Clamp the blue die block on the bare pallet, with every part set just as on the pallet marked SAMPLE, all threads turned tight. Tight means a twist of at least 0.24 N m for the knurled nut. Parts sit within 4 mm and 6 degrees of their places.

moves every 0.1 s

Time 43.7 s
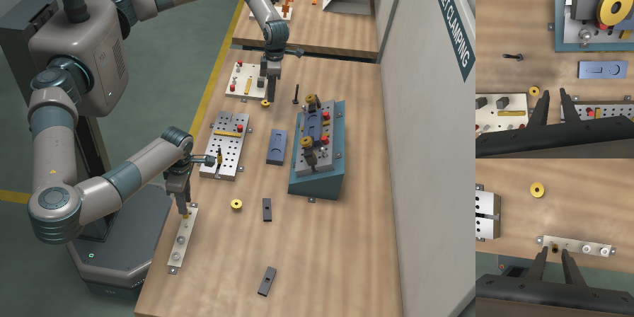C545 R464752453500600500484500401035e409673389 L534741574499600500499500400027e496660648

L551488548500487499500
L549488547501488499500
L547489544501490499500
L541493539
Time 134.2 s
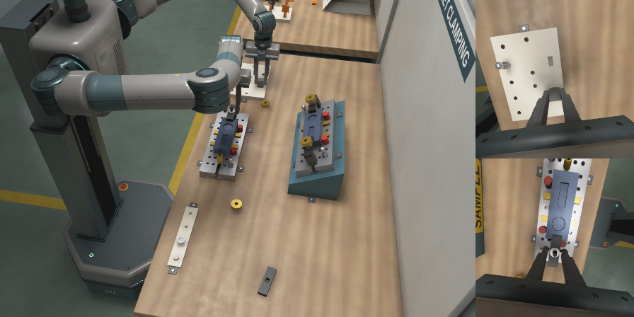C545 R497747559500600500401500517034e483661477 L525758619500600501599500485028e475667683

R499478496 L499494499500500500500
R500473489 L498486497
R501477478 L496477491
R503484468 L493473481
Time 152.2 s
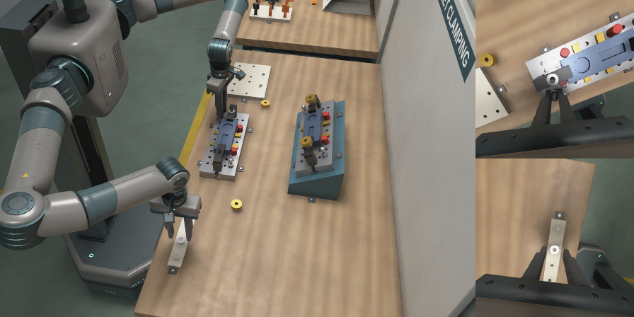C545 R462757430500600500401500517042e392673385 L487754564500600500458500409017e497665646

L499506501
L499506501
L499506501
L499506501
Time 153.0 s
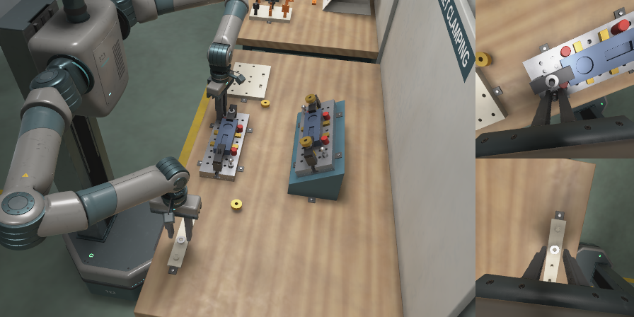C545 R462757430500600500401500517042e392673385 L487758564500600500458500409017e498668645

hold
R499504501500500499500 L499501501500500500510
R499509501
R499512501
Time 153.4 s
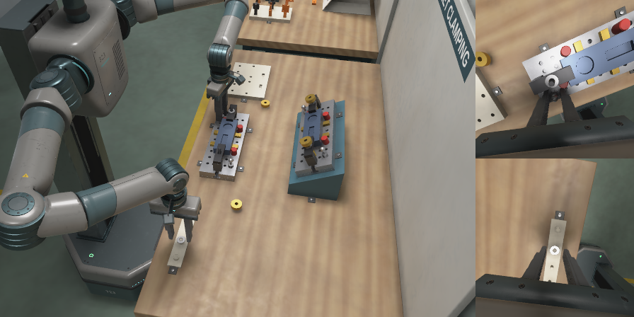C545 R462759430500600500401500517042e392673385 L487759564500600500458500409027e498669645

R499511501 L499498501e500497499
R500507501 L499490501e499492500
R499503501500500500460e503499502 L499481501e499486501
R499500501500500500460 L499471501e497480503
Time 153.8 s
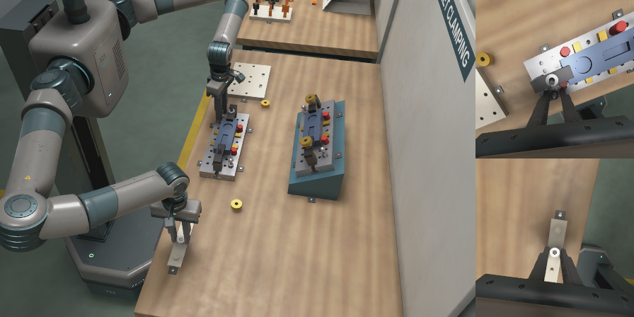C545 R462762430500600500401500517024e392674385 L487755564500600500458500409027e497667645

R499499501500500500472 L500465501
L499462502
R499497501e503497501 L501461502
R500489501 L505465505
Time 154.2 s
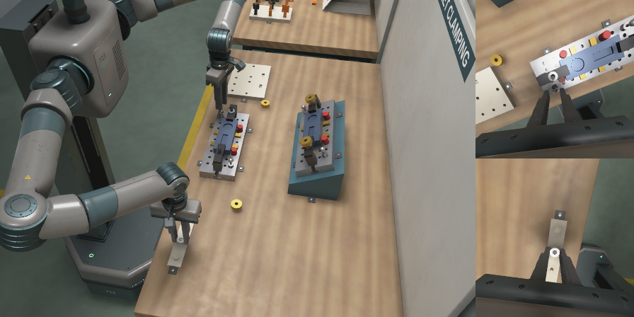C545 R462762430500600500401500517024e392674385 L487743564500600500458500409027e496659647

R501480504 L512472509500499500526
R503474512 L519483513500493500500
R506473522 L523492516500484500500
R511476534 L526498517500472500500
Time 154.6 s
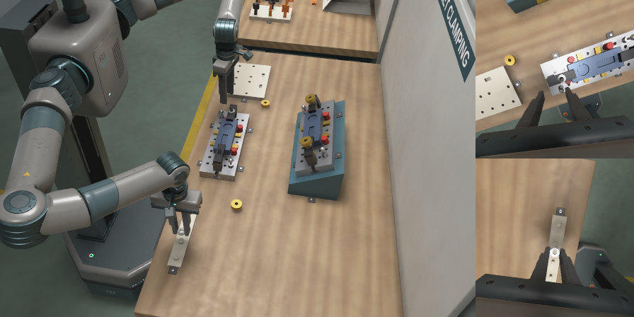C545 R463754434501600500401500517024e394672385 L493738568500600500468500405053e494655651

R515480544 L526502518500463500500e494501514
R517482554e554484514 L527505518500457500500e494501514
R520483561 L526507518500455500500
R521482566 L525508518500454500500
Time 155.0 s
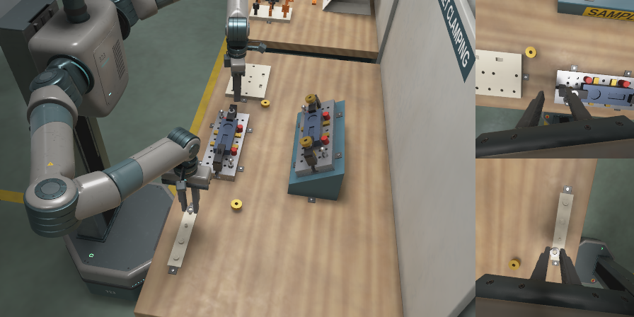C545 R469748451500600500401500517024e409667389 L502740574500600500515500401053e491656656

R522482568500500500500 L525509517500454499500
R522483568e569482535 L525511517500454499500
R522483568 L525511516500455499500e497506509
R522483568 L525512516500455500500e498505506
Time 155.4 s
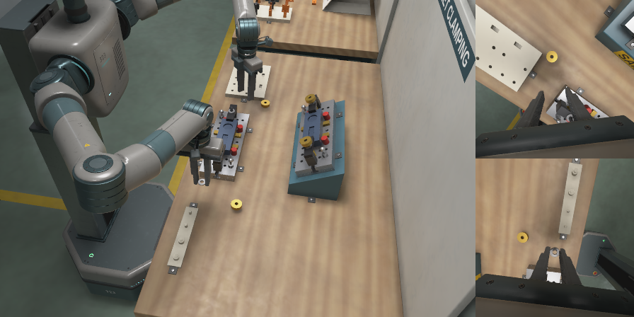C545 R477743473500600499401500517024e432661400 L511743579500600500562500422053e490658660

R522482568 L524511516500455500500
R521483566 L524512516500454500500
R520485563 L524511516500455499500
R518489556 L524512516500461499500
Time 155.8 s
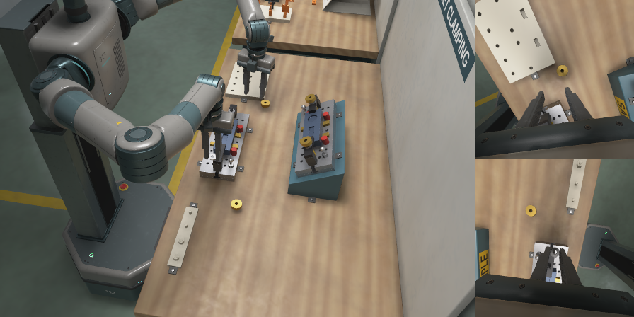C545 R484738495500600499401500517024e451656415 L519747584499600500593501462053e489660661

R515495547 L524512516500470499500
R511503534 L524516516500481499500
R506510522e517504520 L523519515
R503510512 L518521511e502512499
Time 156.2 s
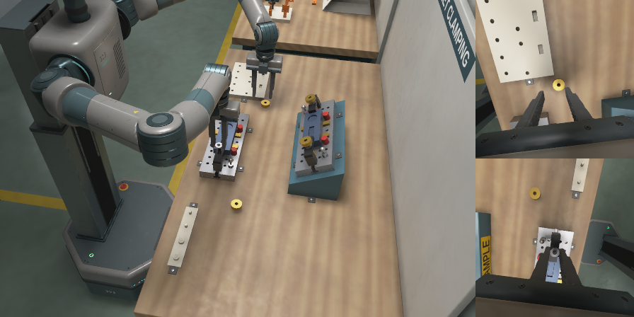C545 R487739506500600500401500517024e461656426 L527753590500600500599500484053e489664663

L512520508e503508496
L506514504e503506496
hold
hold
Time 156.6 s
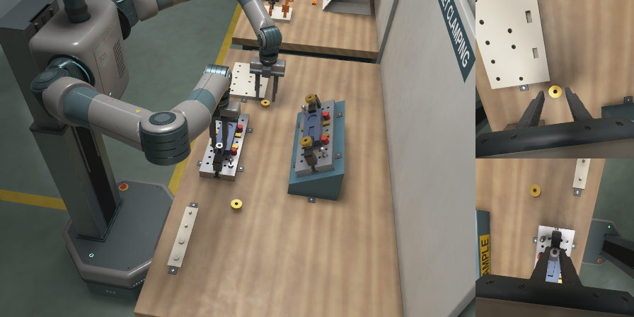C545 R488740507500600500401500517024e462656428 L529758591500600500599500484053e489666663

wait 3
R499499499
R498500498 L499498498
hold
hold
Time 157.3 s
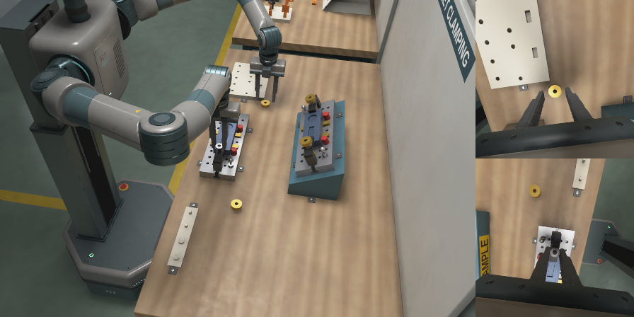C545 R488740506500600500401500517024e461656427 L529758591500600500599500484053e490666663

R499499499
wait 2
R499502500
R499505500
R499507500
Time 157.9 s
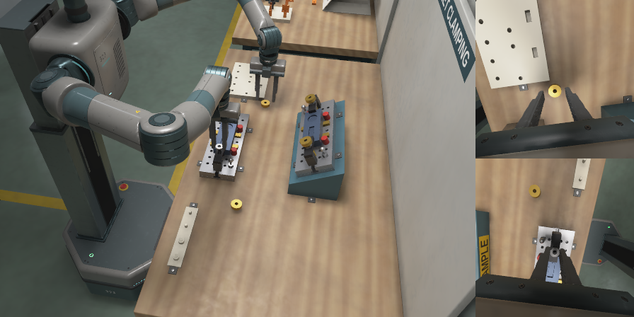C545 R488741506500600500401500517024e461657427 L529758591500600500599500484053e490666662

R499507500
hold
R499502500
hold
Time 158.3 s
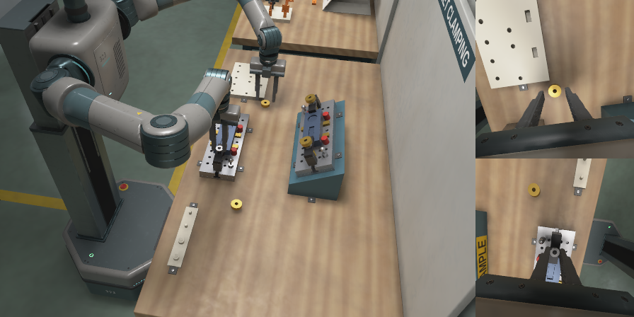C545 R488743506500600500401500517024e462658427 L529758591500600500599500484053e490666662

hold
R499503500 L499507500
R499507500 L499514500
R499510500 L499519500
R499510500 L499518500
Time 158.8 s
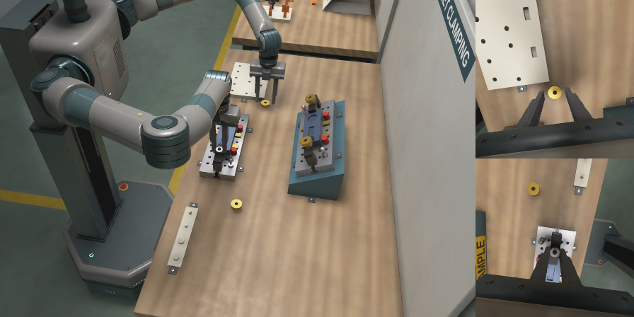C545 R488745507500600500401500517024e462659428 L529761591500600500599500483053e490668662

L499512500
R499503499500500500510 L499506500500500500460
L499501500500500500460
L498499500500500500460
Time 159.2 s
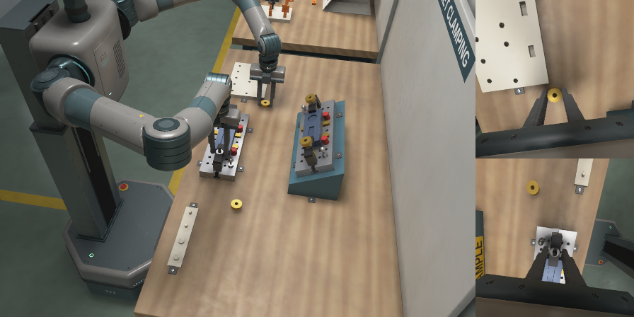C545 R488747506500600500401500517034e462660428 L530765591500600500599500483035e490670662

L498499500500500500490
L498499500500500500490
L499499500500500500490
R499498500 L499498500
R499490500 L499490500
R499482499 L498481499
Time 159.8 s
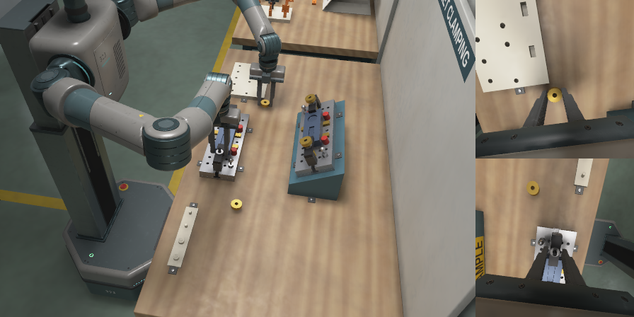C545 R488745506500600500401500517034e462660428 L529764591500600500599500483035e490669662

R501474494 L495471495
R502473488500499500519 L490467492500499500500
R505480480500493500500 L486469487500493500500
R507490474500484500500 L484474485500484500500e502485493
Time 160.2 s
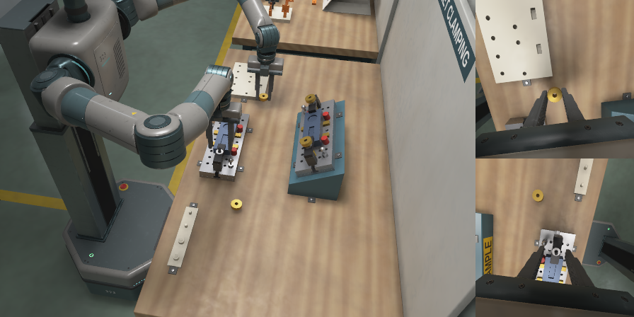C545 R489738502500600500401500513053e459656425 L527754589500600500599500487035e490665662

R509499470500473500500 L483479484500471500500e503486491
R509504469500464500500 L482482484500461500500e503486490
R509506469500458500500e485509482 L481483484500455500500e503488491
R508508470500455500500e486510484 L481484483500453500500e504489489
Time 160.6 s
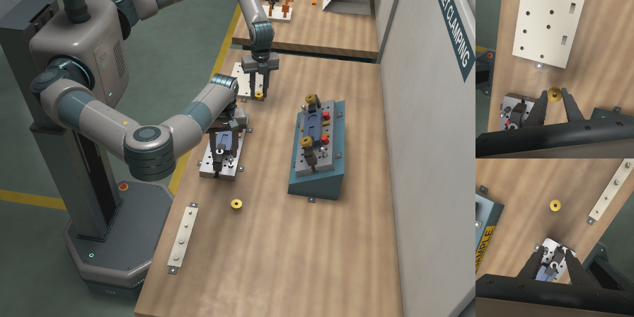C545 R493739492500600500404500474053e454658419 L521748583500600500596500529035e490660660

R509509470500454499500e487510485 L481484483500452500500e504489489
R509512470500453499500e488512486 L481485483500451500500e504488488
R509513471499453499500 L481485484500451501500e504489487
R508513471499454500500 L481485484500451501500e503487488
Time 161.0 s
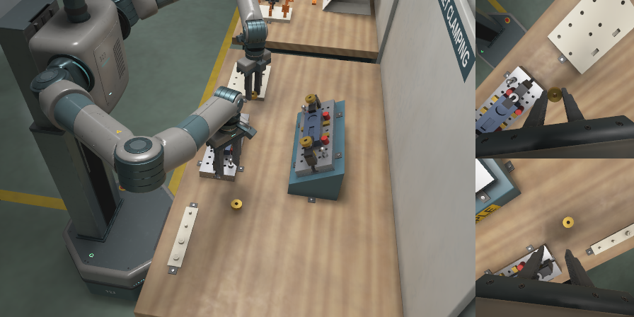C545 R496743483500600500430500428053e450662413 L515744578500600500566500575035e491656657

R508513472499454500500 L481485484500451501500e503487487
R508512472500455500500 L481485483500451500500e503486486
R508513472500461500500 L481486483500451500500e503486486
R508514472500469499500 L481487483500452500500
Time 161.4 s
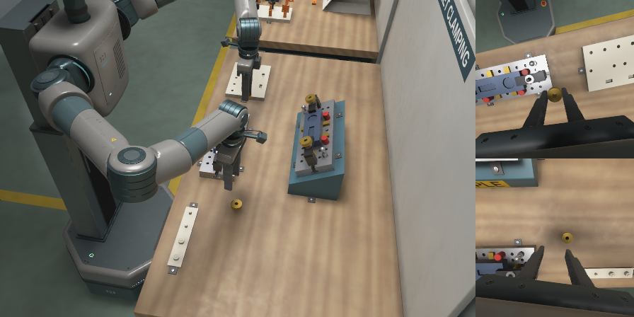C545 R499748474500600500472500404053e446665409 L510739572500600500517500599035e492651653

R509517472500481499500 L481488483500452500500
R508520473 L480489483500451500500
R506522478 L479490482500451500500
R504522485 L480490482500452500500e503485481
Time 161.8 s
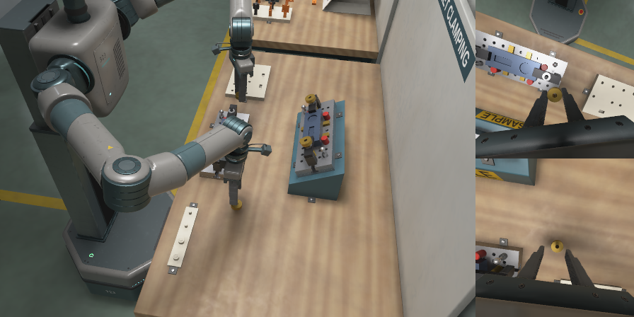C545 R502754465500600501483501401053e442669406 L503736566500600500462500593035e493647648

R502515492 L479494482500459500500e503486479
L479498483500468500500
L482506486500480500500
L487511490
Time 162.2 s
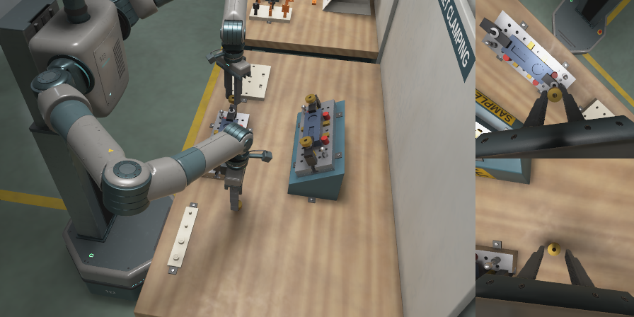C545 R502758464500600500483500401053e442671406 L497736560500600500433500574035e494642642

L492511495
L496506498
hold
R499499501
hold
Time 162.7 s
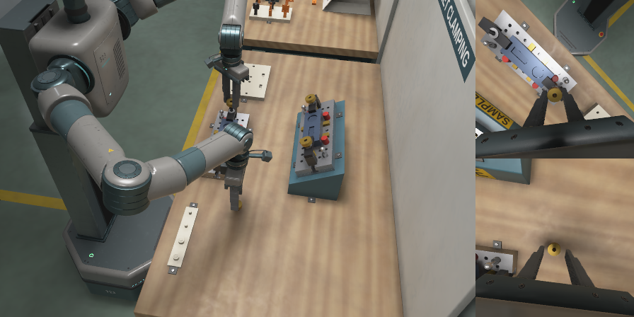C545 R502757464500600500483500401053e442671406 L496738559500600500432500573035e495644640

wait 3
R500499502 L500499502
hold
hold
L499500501
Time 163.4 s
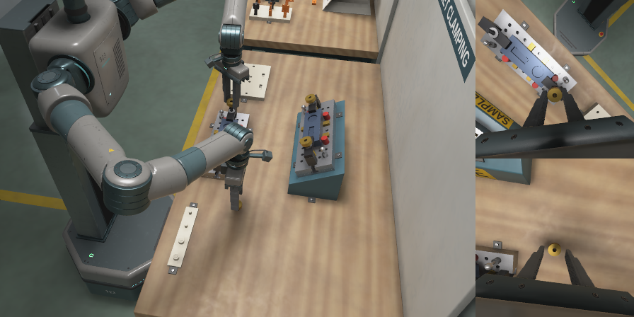C545 R503758464500600500483500401053e442671406 L497738560500600500432500573035e495644640

hold
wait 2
L499500501
L499502500500499500500
L499504500
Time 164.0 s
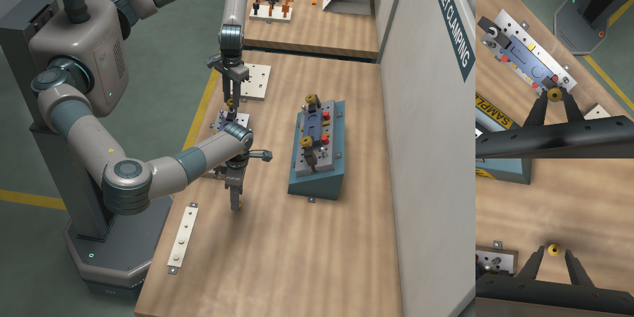C545 R503758464500600500483500401053e442671406 L496739560500600500432500573035e495644640

L499506500
L499506501
L499506501
L499506501
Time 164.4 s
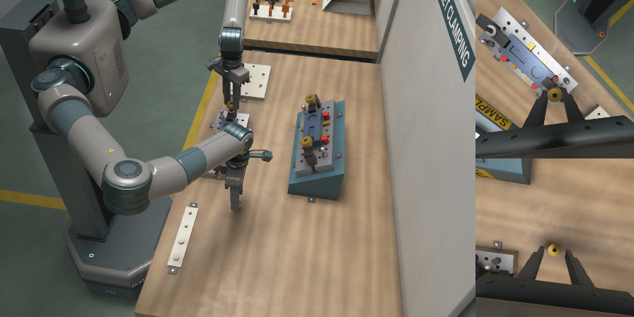C545 R503758464500600500483500401053e442671406 L497741559500600500431500573035e495645640

L499506501
L499505501
hold
hold
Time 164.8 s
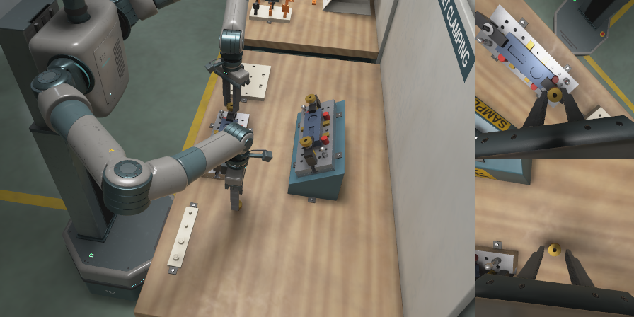C545 R503758464500600500483500401053e442671406 L497743559500600500431500573035e496647639

hold
R499506501
R498513501499500501500
R498518501
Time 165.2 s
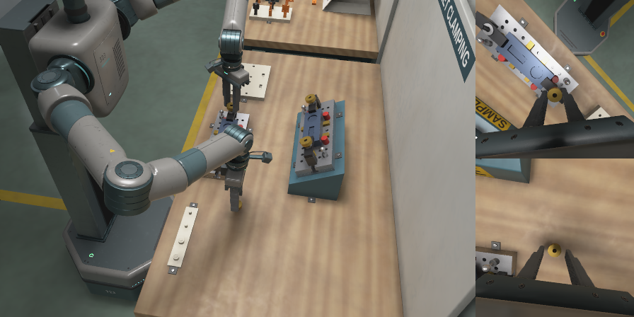C545 R502760464500600500483500401053e443672406 L496743559500600500431500573035e496647639

R498517501
R499512501
R499505501500500499460
R499501501500500499460
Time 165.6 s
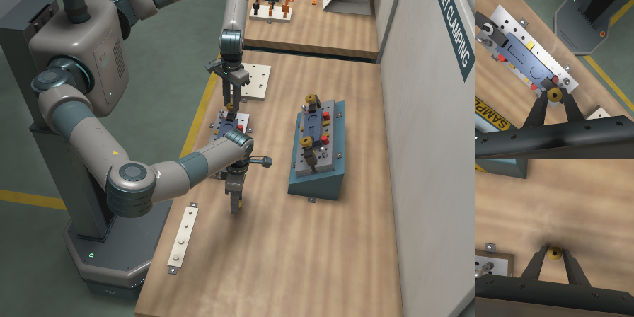C545 R502764464500600500483500401035e444675407 L497743559500600500431500573035e496647639

R499499501500500500460
R499499501500500500490
R499499501500500500490
R499499501500500500490
R499498501
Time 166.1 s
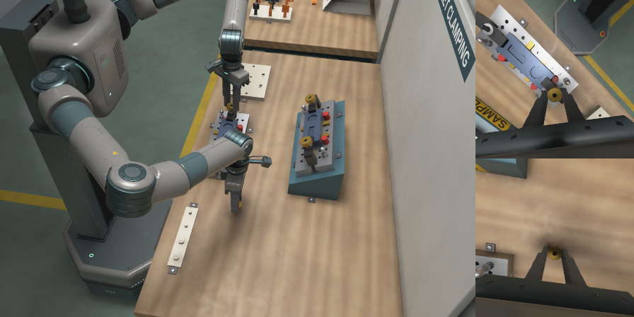C545 R502764464500600500483500401035e443675407 L497743559500600500431500573035e496647639

R498492503
R498484506
R496476512
R494472518500499500500e506485505
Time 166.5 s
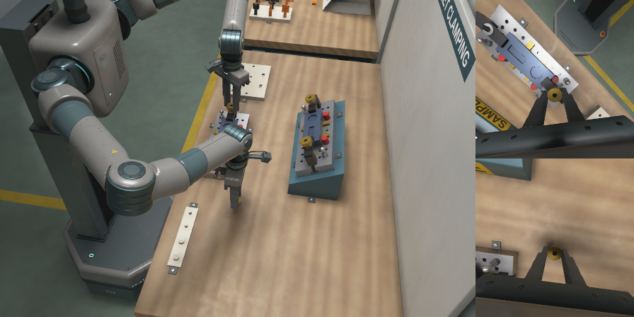C545 R502759466500600500483500401035e444673407 L497743559500600500431500573035e496647639

R491470525500493500500e509484508
R489471531500484500500e513483512
R488471535500473500500e514485513
R487472537500464500500e515485514
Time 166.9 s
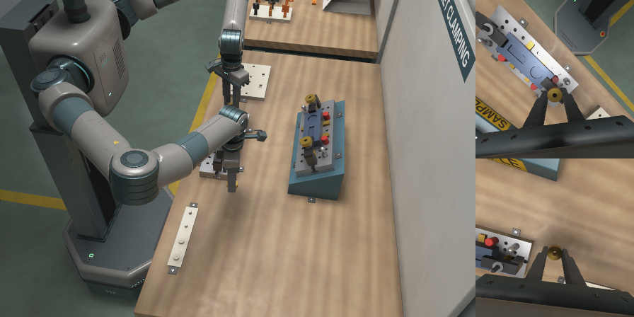C545 R498750476500600500503500400035e446668410 L497743559500600500431500573035e496647639

R487472537500458500500e516486516
R487473538500455501500e517486517
R487473538500455501500e518486519
R486473538500455501500e518486520
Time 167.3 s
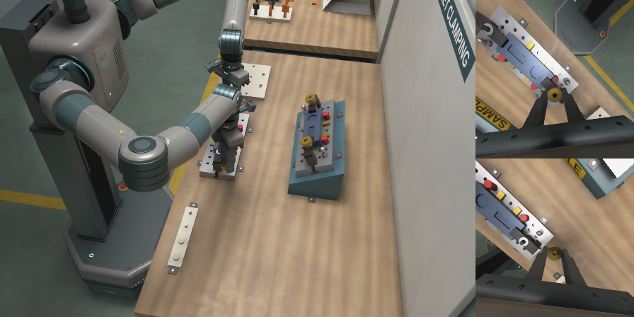C545 R494742488500600499550500414035e452663415 L497743560500600500431500573035e496647639

R486476539500455500500e518488520
R486478540500456500500e520491523
R486485539500462500500e520492524
R487492537500470501500
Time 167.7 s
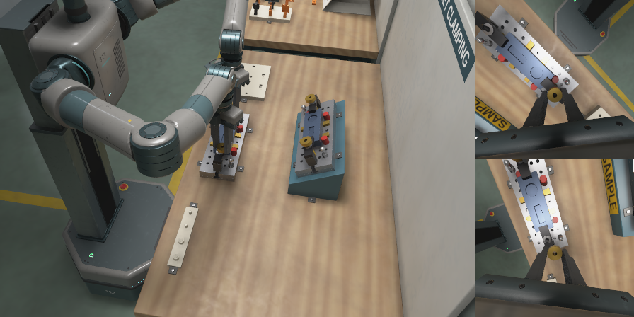C545 R490735501500600499584499446035e458659422 L497743560500600500431500573035e496647639

R490503528501482500500
R493510518501491500500
R496510508
hold
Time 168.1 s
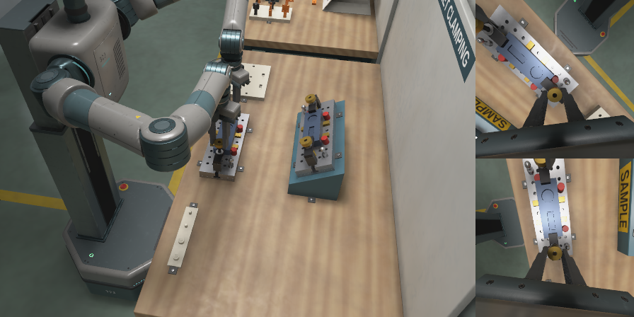C545 R488738507500600500590500457035e461660427 L497743560500600500431500573035e496647639

hold
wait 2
R499500500
R499502500
R499505500
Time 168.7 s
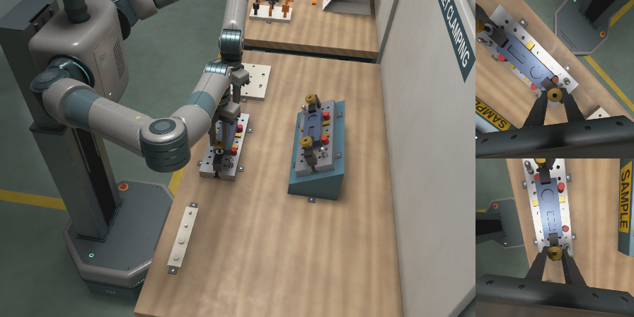C545 R488739507500600500590500457035e462660427 L497743560500600500431500573035e496647639

R499506500
R499507500
R499506500
R499506500
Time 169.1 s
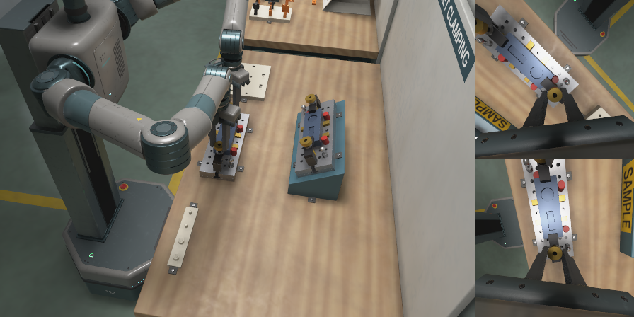C545 R488741506500600500590500457035e462662427 L497743560500600500431500573035e496647639

R499506500
R499505500
hold
R499501501
hold
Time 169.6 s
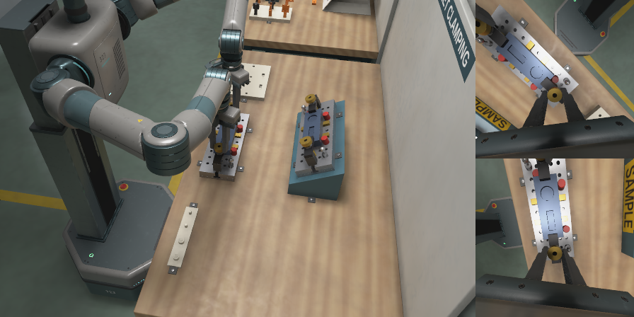C545 R488743506500600500590500457035e462663427 L496743560500600500431500573035e496647639

hold
R499500500500523500500 L499499500500523500500
R499499500500546500500e501497501 L499499501500546500500e501505501
R499499500500565500500 L499499501500564500500
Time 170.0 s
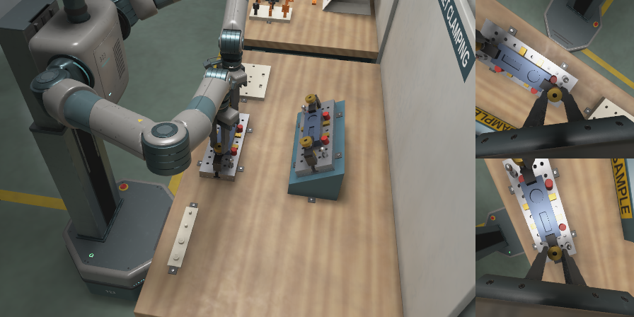C545 R488743506500600500574500433035e462663427 L497743560500600500455500589035e496647640

R499499500500571500500 L499499501500570500500
R499499500500572500500e501497502 L498499501500572500500e501508502
R499499500500572500500 L499499500500573500500
R499499500500572500500 L499499500500573500500
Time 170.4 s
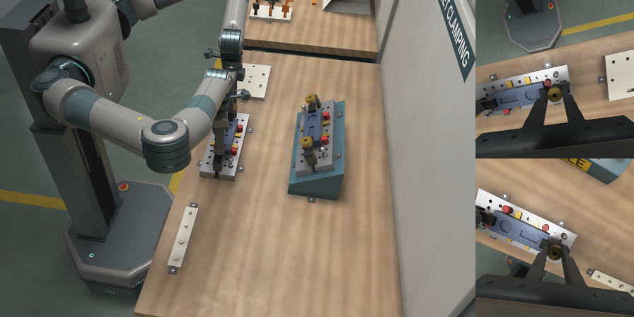C545 R488743506500600500502500400035e462661427 L496743560500600500534500594035e496650641

R499499500500573500500e501496502 L499499500500573500500e501507501
R499499500500573500500 L499499500500573500500
R499499500499573500500 L498499500500572500500
R499499500499572500500e501496502 L498499500500572500500
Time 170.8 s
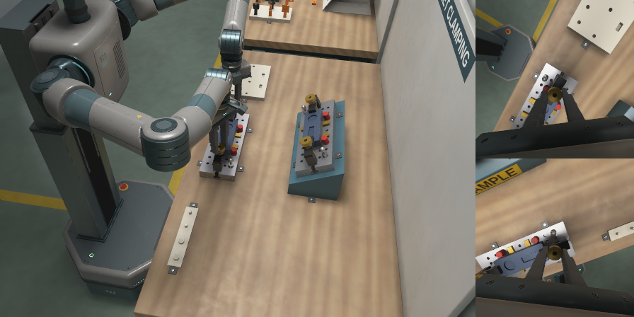C545 R488743506500600500428500430035e462660427 L497743560500600500592500540035e497652641

R499499500499572500500 L499499500500572500500
R498499500500572500500 L499499501500573500500e501506501
R498499500500573499500 L499499500500573500500
R498499500500573499500e500496501 L499499500500573500500
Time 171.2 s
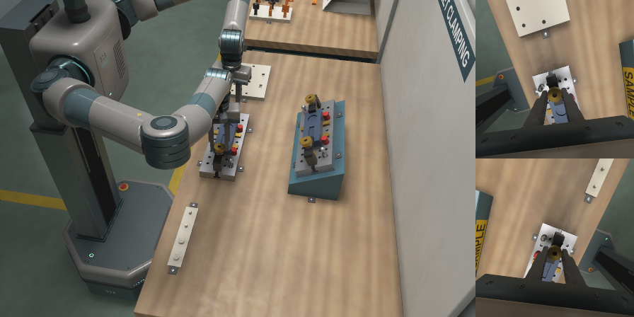C545 R488743506500600500400500505034e462659427 L497743560500600500592500460035e497654642

R498499500499573500500 L498499500500572500500
R498499500500573500500 L499499500500572500500e501506500
R499499500500573500500e500495501 L499499500500572500500
R498499500500572500500 L499499500500573500500
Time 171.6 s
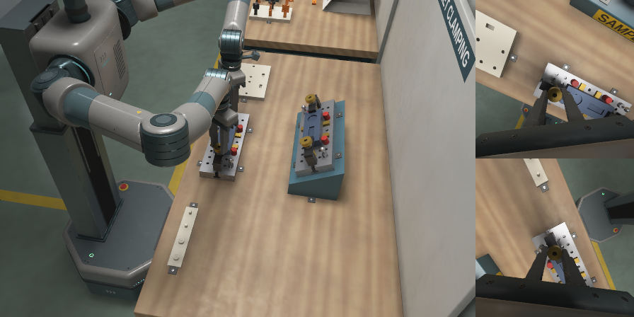C545 R488743506500600500436500577034e462657428 L497743560500600500533500406035e497656642

R498499500500572500500 L498499500500573500500
R498499501499572500500e501495503 L498499500500573500500e502507500
R499499501499573500500 L498499500500573500500
R499499501499573500500 L498499501500573500500e500503500
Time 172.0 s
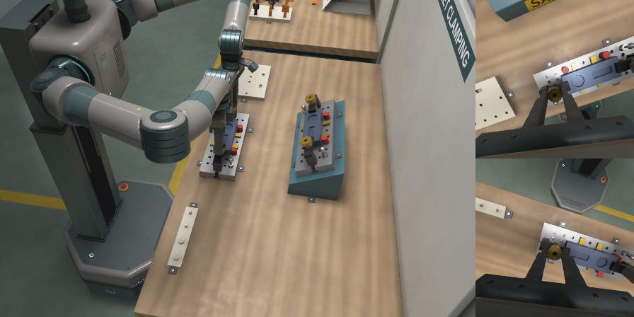C545 R488743506500600500512500599034e462655428 L497743560500600500453500412035e497658643

R499499500500573500500e500494502 L499499501500573500500
R499499500500573500500 L499499501500572500500
R498499500500569500500 L499499500500569500500
R498499500499550500500 L499499500501550500500
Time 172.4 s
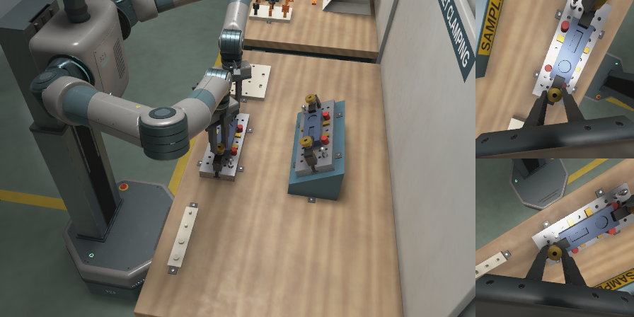C545 R488743506500600500580500560034e461653429 L497743560500600499404500472035e497659643

R498499500499528500513 L498499500501528500512
hold
hold
hold
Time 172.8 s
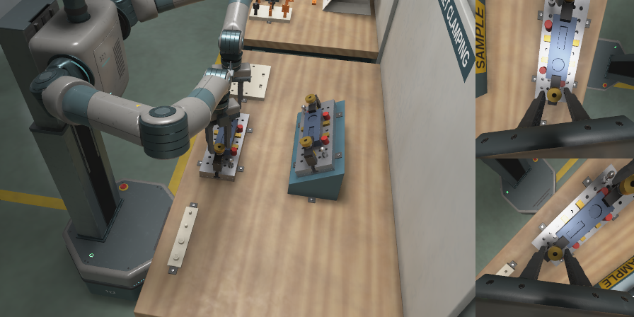C545 R487743506500600499588500547047e462653429 L496743560500600500401500487047e498660643

R500500501500496500500 L500500500500496500500
R500500500500477500500e501502501 L500500500500477500500
R500500500500455500500 L499499500500455500500
R499499500500438500500 L499499500500438500500e500497499
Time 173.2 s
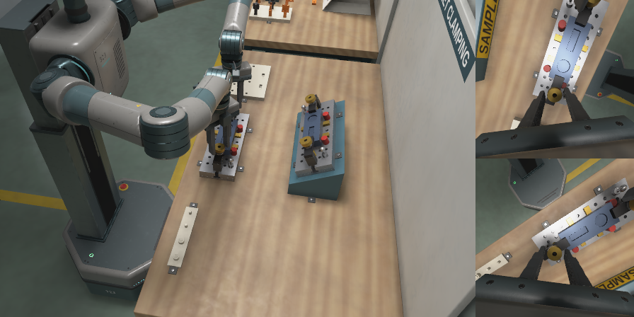C545 R488743506500600499571501570047e462653429 L496743560500600500409500459047e498660643

R499499500501430500500 L499499500500431500500
R498499500501428500500e500506498 L499499500500428500500e499494499
R499499500500427500500 L499499500500427500500
R499499500500427500500 L499499500500427500500
